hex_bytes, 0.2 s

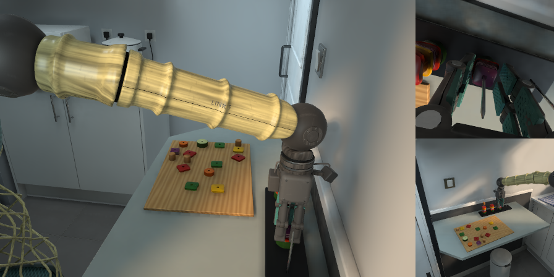R 172 465 548, 0 100 1, -16 1 -99, 39. Camera 525, 0 43 90, 100 -1 0

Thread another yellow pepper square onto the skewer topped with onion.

8077FC76D800800800A7C
